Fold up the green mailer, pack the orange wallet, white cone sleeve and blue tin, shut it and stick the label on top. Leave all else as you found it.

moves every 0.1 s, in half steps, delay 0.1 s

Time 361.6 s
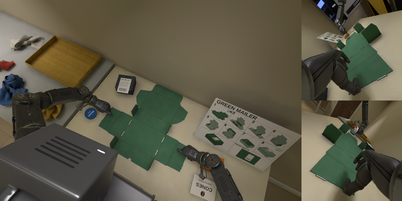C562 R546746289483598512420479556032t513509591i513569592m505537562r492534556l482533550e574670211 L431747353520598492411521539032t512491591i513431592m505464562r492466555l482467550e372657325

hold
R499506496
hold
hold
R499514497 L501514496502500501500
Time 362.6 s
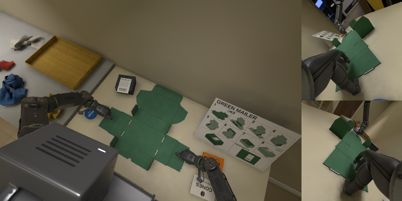C562 R545757287482598512419479555032t513509591i513569592m505537562r492534556l482533550e570675212 L430757351519598492411521540032t512491591i513431592m505464562r492466555l482467550e376664324

R487496506 L512496489
R490486503 L508486494e495486507
R493472502t500501500 L506472494
R490458503 L508458494
R488452504500500500500t500503499 L512450491t500497499
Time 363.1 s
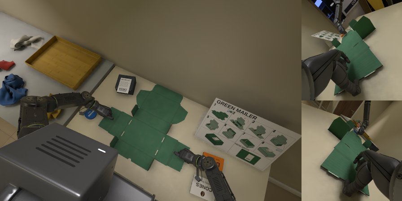C562 R543755288483598512419479555034t513507592i513569592m505537562r492534556l482533550e570676212 L432755350518598492410520540034t513493592i513431592m505464562r492466555l482467550e376663325

R483450507t500504499 L517450489
R477452511t500504498 L522452485t500496499
R471454515t500505498e514480507 L527454482t501495499
R464460517 L535460478t501495498
R462464518 L538464477
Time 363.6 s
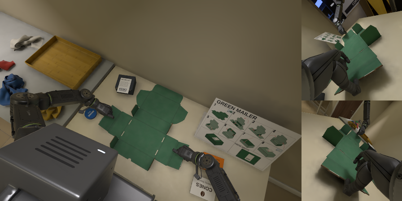C562 R540745290484598511419480555032t513508591i513569592m505537562r492534556l482533550e574671211 L436745348518598493410519540032t513492592i513431592m505464562r492466555l482467550e371656325

R459470522t500503499 L541470474t500496499
R463478521 L538478477t500497499
R490492503 L512492491
R522502485 L480504510t500500499
R538492475497498497500t500498501 L451508525500500500500t500503501
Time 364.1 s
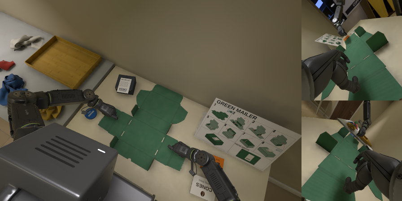C562 R534740294483598511419480555029t513512590i513569592m505537562r492534556l482533550e575669213 L442740345518598492410520540028t513488590i513431592m505464562r492466555l482467550e370654325

R526478481494496492500t500497501 L434510532503500503500
R478482509495494490500 L421508538505500510500e492486499
R431496539495494490500 L411508543508500520500e489478500
R397510559494494492500 L400508543512498527500e485472499
R385512568494496492500 L397510540514496532500
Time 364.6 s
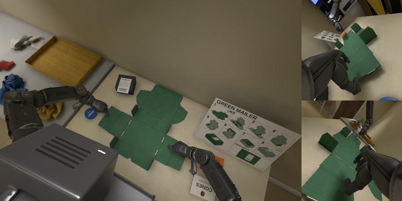C562 R532738295488599508416486553032t513509591i513569592m505537562r492534556l482533550e576668214 L426742353511599495409512540031t513491591i513431592m505464562r492466555l482467550e368652325

R383512567494496492500 L394508535515494535500
R384512565495496490500 L401508529514494532500
R384512565495496490500 L416506523513494530500
R384514565495496490500 L436504518509496522500
R385520563495496490500 L463502510505498515500
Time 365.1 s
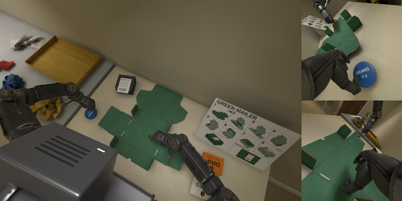C562 R506742309495600502414495551032t513509591i513569592m505537562r492534556l482533550e566679234 L404744361488599505408487536031t513491591i513431592m505464562r492466555l482467550e364647323

R390528561497496490500 L483500505
R403548553498498493500
R422566542498498495500
R448568526
R470558513501500498500
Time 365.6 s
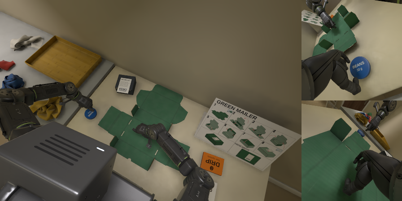C562 R485752322501600498413502549032t513509591i513569592m505537562r492534556l482533550e547687253 L400745362483598506408482536031t513491591i513431592m505464562r492466555l482467550e364646323

R488544504 L501498496
R496536499
R501522498
hold
Ri500502501
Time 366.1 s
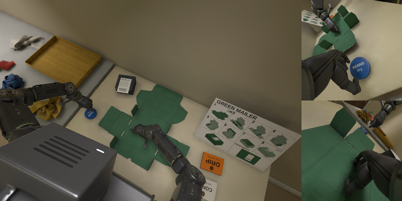C562 R482759323501600499413502549031t513509591i513569591m505537562r492534556l482533550e540689256 L400744362483598507408482536031t513491591i513431592m505464562r492466555l482467550e364646323

hold
hold
R502514494500500500500
hold
Ri499503502 Lt503499501i500497501m500500501
Lt523487504i500485504m500501512r500500504l500500501
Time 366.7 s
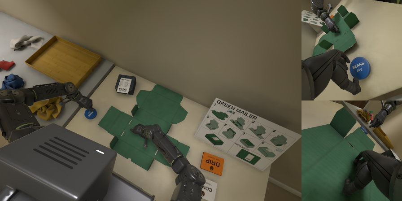C562 R482759323502600499413502549031t513509591i513569591m505537562r492534556l482533550e540690256 L400744362484598506408482536031t513491591i513431592m505464562r492466555l482467550e364646323

Lt540469498i502466500m499476538r499492529l500500512
Ri499504502 Lt542452485i507459492m498432537r495457545l494481534
Lt522444473i508470489m499415512r494421526l486445530
Ri499504503 Lt497450471i507485491m500436488r495426500l482433508
Lt485468481i504494495l489451488
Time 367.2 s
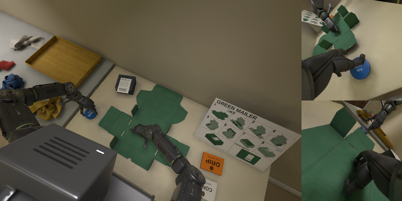C562 R482759323502600499413502549031t513509591i513569591m505537562r492534556l482533550e540690256 L400744362484598506408482536037t563445581i518387588m503403605r488426602l477448585e364646323

Ri499505503 Lt487485492i502496496m501491492r500486490l497480486
Lt492495499i501497497m500494495r500493494l501494494
L503510499m500496496r500495495
Ri499506503 L505532498t498499500m500497497r500496496
L510550495l500499498
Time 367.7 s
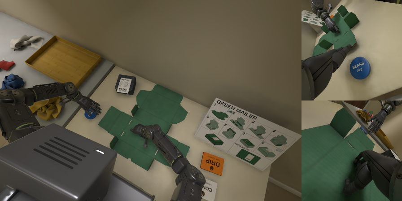C562 R482759323501600499413501549031t513509591i513568591m505537562r492534556l482533550e540690256 L400744362484598506408482536025t548413563i522380581m504372587r485381585l466399574e364646323

R503514497 L516558491
Ri499507503 L527548484
L543528473t501500500l500500499
L559510465l500500499e506498506
L566498462
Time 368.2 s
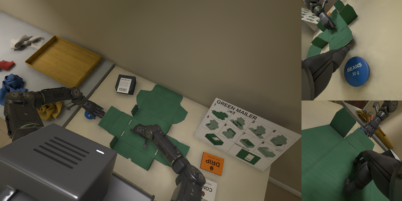C562 R482759323501600499413501549031t513509591i513569591m505537562r492534556l482533550e540690256 L405755359483598506408482536025t547413562i522379581m504371585r485378582l467399574e369654324

Ri498508503 L571488459l500497497
L575478456501500498500t499500500
L577468457497500490500
Ri498509503 L575460456493500483500l500500499
L575460456488500473500l500500499
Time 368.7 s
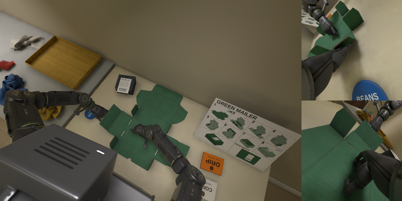C562 R482759323501600499413501549031t513509591i513569591m505537562r492534556l482533550e540690256 L420752351484599507408483535024t547413562i522380582m504372587r485378582l467397572e369652326

L577468455486500468500
L566484462487500466500
Ri498510503 L548502472488500468500
L505508493492500476500
L452506517495500485500e489502488
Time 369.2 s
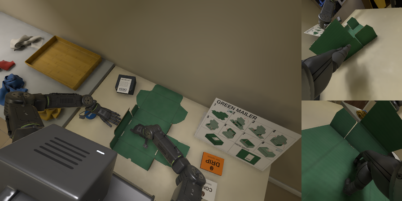C562 R482759323501600500413501549031t513509591i513569591m505537562r492534556l482533550e540690256 L436747342506600498407507536024t547413562i522379581m503374589r485378582l467397571e369654324

Rt500500499 L407496531m501497496e476480485
Ri498510502 L384486534m501497496e469468485
Ri498511502 L383474512502502501500m501497496
R501514496 L395460480501504504500m500499499
Rt500499500 L412450448502508507500m500501501
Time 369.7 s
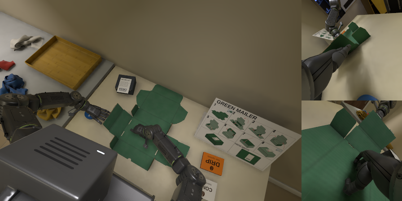C562 R482759323501600500413501549031t513510591i513569591m505537562r492534556l482533550e540690255 L419746346513599496408514536026t547413562i522379581m504370584r485378582l467397571e364650321

Ri498511503 L432442423503510510500
Rt501498500 L449444414503510510500
L464452422502508507500
L477466445
L489482471499502502500
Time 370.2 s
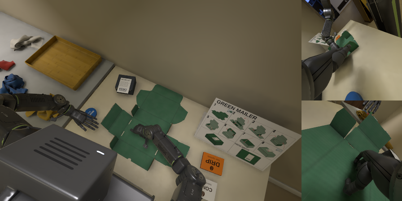C562 R482759323501600500413501549032t512509591i513570591m505537562r492534556l482533550e540690255 L403734332507600498409507542025t547413562i522379581m504371585r485378582l467397571e354632313

hold
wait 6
Rt501498501
hold
Ri498511503
Ri499511503
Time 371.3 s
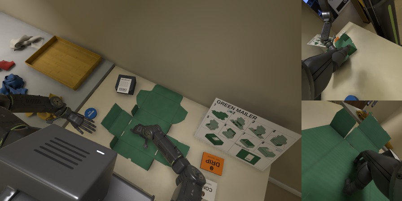C562 R482759323501600500413501549032t513509591i513570591m505537562r492534556l482533550e540690255 L402732328506600498410506543025t547413562i522379581m504371585r485378582l467397571e353629312

hold
Lt503501501i500501502m499500501
Lt516516510i499508509m499505506r500502502
Rt501498500 Lt518540525i497515514m499516513r501509509l501502503
Lt499564537i496527519m500531517r503519515l504506507
Lt463575533i497520513m500531513r503525516l507511511
Lt451560518i498516508m500520507r503517510l508511510
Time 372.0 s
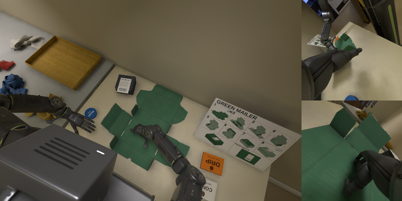C562 R482759323501600500413501549032t513509591i513570592m505537562r492534556l482533550e540690255 L402732329506600498410506543045t564449586i520395596m503388599r487388591l468399574e353629312

Lt465533504m500510502r502513506l505508507
Lt485517497l502503502
Lt492507498l501503502
Lr500502500
Ri498511503
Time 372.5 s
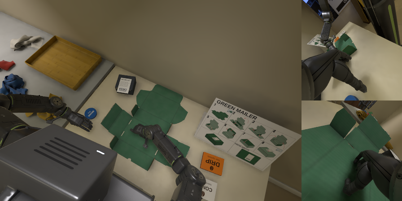C562 R482759323501600500413501549032t513509591i513570592m505537562r492534556l482533550e540690255 L402732329506600498410506543081t516509604i518411604m503410605r490409602l475411585e353629312

L505500498t499497500i500507501m500503500r500503500l501502501
L526496486501502503500t500492501i500513501m500509500r500508500l501506503
L554492472t500487501i500515501m500512500r500512500l501508504
L585486458502504505500t500486500i500513500m500512500r500511500
Rt501499500 L603482447504504508500t500487500i500513500m500512500r500511500l500507503
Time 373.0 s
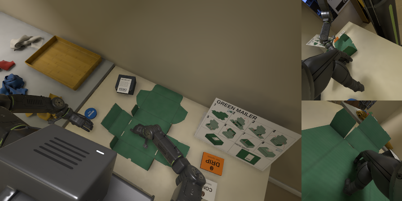C562 R482759323501600500413501549032t512509591i513570592m505537562r492534556l482533550e540690255 L406732327505600498410505543069t513502604i518423605m503418605r490418602l477417588e353629312

L608482445504504508500t500488500i500505500m500512500r500512500l500510502
L605488448502504505500t500495500i500505500m500511500r500512500l500510502
L592496454501504503500t500496500i500503500m500505500r500505500l500507501
L584502460502504501500t500497500m500504500r500503500l500506500
Ri499510502 L577506461m500501500
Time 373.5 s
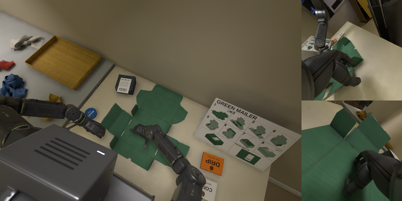C562 R482759323500600500413500549032t513509591i513570592m505537562r492534556l482533550e540690255 L428729316500600500411500546040t513488604i518435605m503435605r490435602l477430592e356636315

L573510460500502500500t500487498i500507499m500504499
L568510462500502500500t500499500i500501500m500501500
L560510468i500499500
L541506480501502498500
Lm500499500
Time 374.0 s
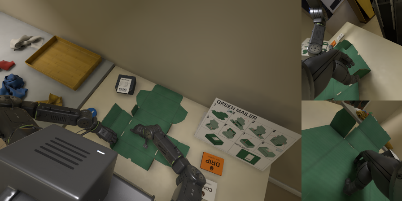C562 R482759323501600500413501549032t513509591i513570592m505537562r492534556l482533550e540690255 L443731308499600500412499548032t513482604i518439605m503438605r490436602l477435592e361649318

hold
L501500498
hold
hold
L498516499t500497500i500502500m500502500r500503500l500503500
Ri498509503 L496534501t500495500i500504500m500505500r500505500l500505500
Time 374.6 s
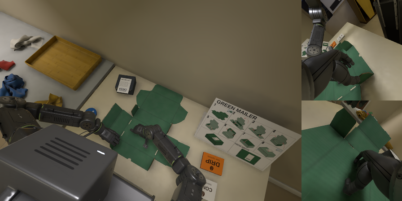C562 R482759323501600500413501549032t513509591i513570591m505537562r492534556l482533550e540690255 L446732306500600501413500549035t513484604i518437605m503437605r490436602l477435592e363652318

Rt501498500 L496546501i500504500r500505500l500505500e513518505
L496550501t500496500i500504500m500505500r500505500l500505500
L500548500t500496500i500504500m500505500r500505500l500505500
L501542498t500496500i500504500m500505500r500506500l500505500
L501528498t500496500i500504500m500505500r500506500l500505500
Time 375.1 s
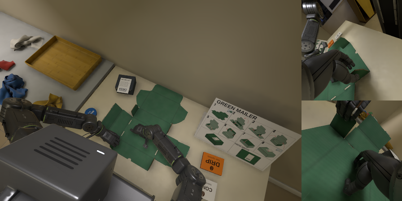C562 R482759323501600500413501549032t513509591i513570592m505537562r492534556l482533550e540690255 L445742307500600500413500549021t513478604i518444605m504444605r490444602l477443592e365656319

Lt500496500i500504500m500505500r500506500l500505500
Lt499496500i500504500m500505500r500506500l500505500
Rt502498500 L500500500t499496500i500504500m500505500r500506500l500505500
Lt500495500i500504500m500505500r500506500l500505500
Lt500495500i500504500m500505500r500505500l500505500
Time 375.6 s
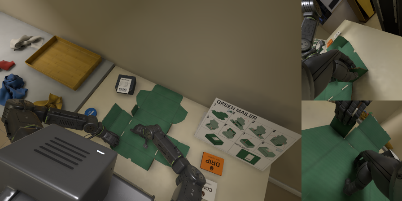C562 R482759323501600500413501549032t513509591i513570592m505537562r492534556l482533550e540690255 L445744306500600500413500549009t512472605i518450605m504452605r490453603l477451592e366658319

Lt500495500i500505500m500505500l500505500
Li500505500m500504500
Lt500500499i500505500m500501500
Ri499509502 L501498503t501492498i500502499m500502499r500502499l501503500
L511490512t502481492i499507496m500505497r500503498
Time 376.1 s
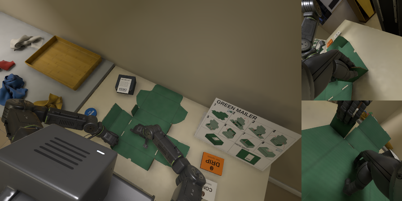C562 R482759323501600500413501549032t513509591i513570592m505537562r492534556l482533550e540690255 L445744306500600501413500549001t513470605i518456606m503456606r490457603l476457592e366658319

L519480524t503471487i499511494m500507496r500504498
L527476537t503471485i499512494m501508495r501505498l501502499
L531478545l502503499
L533484552m501509495
L534492554
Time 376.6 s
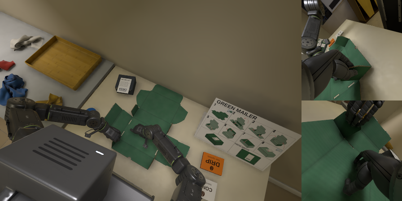C562 R482759323501600500413501549032t513509591i513570591m505537562r492534556l482533550e540690256 L449741312500600500413500549000t514467604i515457604m504457605r490456603l476457592e368658321

Rt502499500 L533502556t501473486r500506497
Ri499508503 L533512556
L530520553
L530528549t500473486r502507496l499500500
L525534543
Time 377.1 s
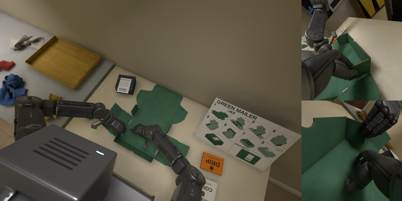C562 R482759323501600500413501549032t513509591i513570591m505537562r492534556l482533550e540690256 L455741323500600500413500549000t514467604i515457604m503456606r488456603l478460591e373661324

L522538535
L515528524
hold
Lt499473486r501506497
hold
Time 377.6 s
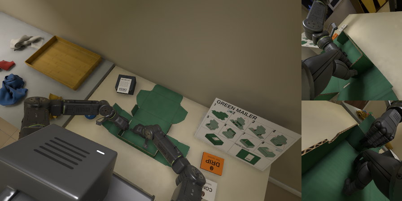C562 R482759323501600500413501549032t513509591i513570591m505537562r492534556l482533550e540690256 L459746329500600500413500549000t514467604i515457604m503456606r490456603l477460591e379666325

hold
Lt499486494i501507497m501505497r500503498
Lt501500500i500501500m500501500r499500500
Lt500501500i500499500m500499500r500499500l500499500
L500500500t500501500i500498500m500498500r500498500l500498500
L494490487t500501500i500497500m500497500r501497500l500497500
L486476474t500502500i499497500m500497500r500497500l500496500
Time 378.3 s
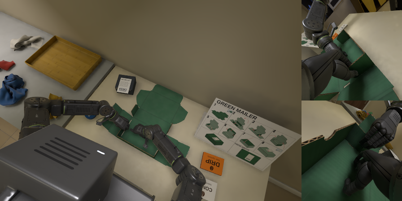C562 R482759323501600500413501549032t513509591i513570591m505537562r492534556l482533550e540690256 L459747329500600500413500549002t514469605i515456604m503455606r490455603l477459591e379666325

Rt501500500 L482462466t499508500i500491501m500490500r500490500l499487501
L480450467t499512500i501485501m500489499r500487500l499483501
L483440471t499512500i502486501m500486500r500489499l500486500
L488432479i503491500m500491500r500491499l499489499
Ri499507503 L504438508499496502500l501493499
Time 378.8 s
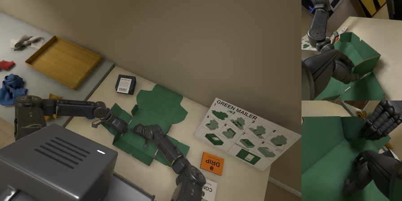C562 R482759323501600500413501549032t513509591i513570591m505537562r492534556l482533550e540690255 L456738323500600501413500549026t513480605i515441605m503442605r490442602l476442592e372660324

L522452541499494502500r500497500
L541472576500490500500
Rt501499501 L554486600498488499500
L561496610500486500500
L564504614500486500500e572526536
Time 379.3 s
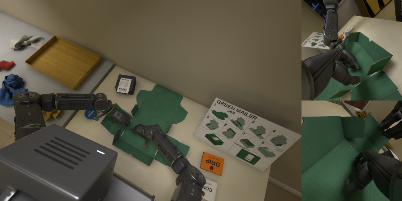C562 R482759323501600500413501549032t513509591i513570591m505537562r492534556l482533550e540690255 L459729331500600501411499545034t513484605i517437605m503437606r490437602l477435591e375658327

L564510614502486501500e581526535
L561514610503488499500e584524532
L554514595503488499500
L542512574
L525508543502494501500
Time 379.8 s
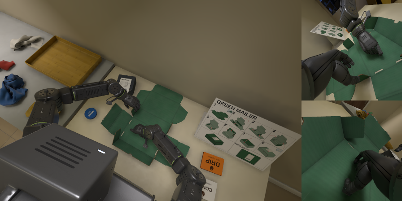C562 R482759323501600500413501549032t513509591i513570592m505537562r492534556l482533550e540690255 L473730355500600500407500536034t513484605i517437605m503437606r490437602l477435591e392664334

hold
Rt500499500
Rt500500499i499506503
Rt500500499 L500500500
Rt501500500 L500502500t500496500i500502501m501504500r500502500l500504500
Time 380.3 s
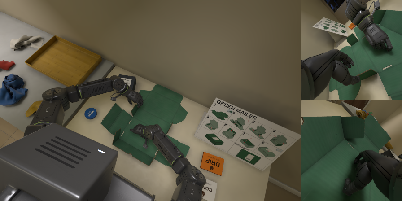C562 R482759323501600500413501549032t513509591i513570592m505537562r492534556l482533550e540690255 L477732363499600500406499533034t513484605i517437605m503437606r490437602l477435591e397665336

Rt501500500 L499516502t500494500i500504501m501506500r500505500l500506500
Rt500500501 L499532502t500494500i500505500m500506500
L499546502t500495500i500507500m500506500r500505500l500505500
L500550500t500495500i500507500m500506500r500504500l500505500
L500548500t500496500i500506500m500506500r500504500l500505500
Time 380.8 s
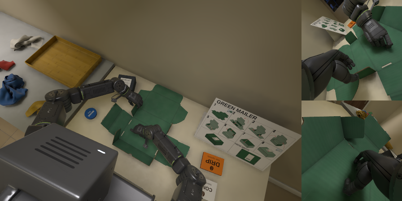C562 R482759323500600500413500549032t513509591i513570592m505537562r492534556l482533550e540690255 L477737363499600500406499533020t513477605i517444606m503445606r490443602l477442591e399667335

L501542498t500495500i500507500m500506500r500504500l500504500
Rt500499500 L498528499t500495500i500507500m500506500r500504500l500504500
Rt500500499 Lt500495500i500507500m500506500r500504500l500504500
Rt499500500 Lt500495499i500507499m500506499r500505500l500504500
L500500500t500495500m500505499r500505500l500504500
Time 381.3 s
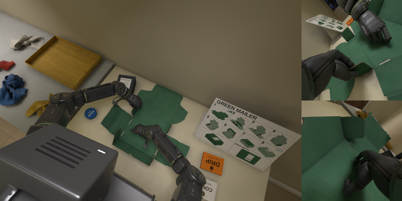C562 R482759323500600500413500549032t513509591i513570592m505537562r492534556l482533550e540690255 L477744363499600500406499533004t513470605i517454606m503454606r490449602l477449591e402671333

Ri500506502 Lt500494498i500504498m500502498r500507500l500507500
Lt502483493i499508496m500505497r500510500l500509500
Lt503473487i499513494m501507496r500508499
L499498496t504471485i499513494m501508496r501506497
Ri500505503 L493488483500504500500i500513494r502508496
